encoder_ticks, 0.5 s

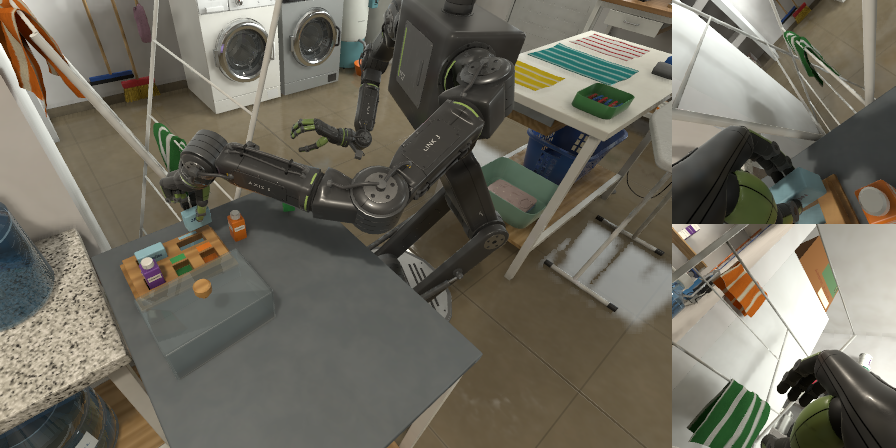R joints -5 55 -70 103 -98 -82 134, 336 -259 819, 91 -1 -42, 42 -1 91, 45, tips 15 17 125, 21 77 125, 4 77 125, -12 77 122, -28 79 110. L joints 67 36 -62 71 82 -61 -35, 618 179 937, 10 7 -99, -52 85 0, 18, tips 15 -29 124, 24 -62 126, 7 -63 125, -10 -43 56, -22 -42 51. Torso joints 447. Base. Camera 471 817 1495, -19 -69 -70, -98 20 6
1993,2672,1254,3223,934,1111,3571,45,15,17,125,21,77,125,4,77,125,-12,77,122,-28,79,110,2811,2454,1338,2851,2977,1353,1654,18,15,-29,124,24,-62,126,7,-63,125,-10,-43,56,-22,-42,51,447,0,0,2048

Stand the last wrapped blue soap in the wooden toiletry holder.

1993,2672,1254,3223,933,1110,3571,45,15,17,125,21,77,125,4,78,125,-12,78,122,-28,79,110,2809,2435,1362,2737,3033,1336,1503,4,18,-52,116,22,-50,122,6,-52,121,-10,-43,56,-21,-41,51,447,0,0,2048
